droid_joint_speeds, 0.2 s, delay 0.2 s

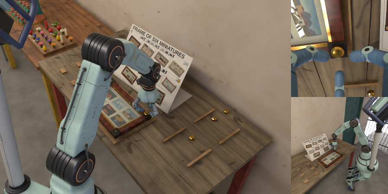R joints 9 20 108 3 42 55, 440 -69 66, 0 0 -100, 41 -91 0, 38, tips 0 -27 133, 24 14 133, -23 13 132. Torso joints 220. Base. Camera -453 -441 1075, 67 29 -69, 41 -91 1

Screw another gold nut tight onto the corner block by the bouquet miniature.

[0.37, 0.06, -0.10, 0.10, 0.07, -2.08, 0.73, 0.000, 0.000, 0.000, 0.000, 0.000, 0.000, 0.000, 0.000, 0.000, 0.000, 0.000, 0.000, 0.00]
